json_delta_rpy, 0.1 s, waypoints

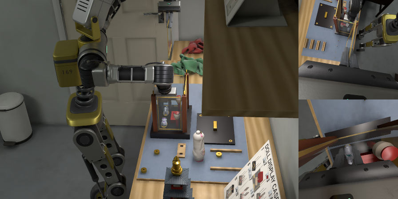R 376 -4 69, 5 21 -98, 98 -22 0, 25. L 432 228 414, -12 -52 -84, -98 22 1, 3. Base. Camera 217 -1663 1186, 4 84 -54, 99 -8 -6

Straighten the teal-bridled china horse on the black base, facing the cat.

{"right": {"position": {"x": -0.2, "y": 0.1, "z": 0.0}, "rotation": {"roll": 0.0, "pitch": 0.0, "yaw": -0.4}, "grip": 0.32}, "left": {"position": {"x": -0.2, "y": -0.1, "z": 0.8}, "rotation": {"roll": -0.1, "pitch": 0.0, "yaw": -0.2}, "grip": 0.00}}
